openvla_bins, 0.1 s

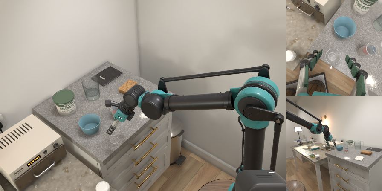R -143 144 1349, -43 56 71, 34 -63 70, 80. Camera 1093, -4 -75 -66

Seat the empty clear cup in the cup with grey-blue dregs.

128 131 131 128 128 128 177
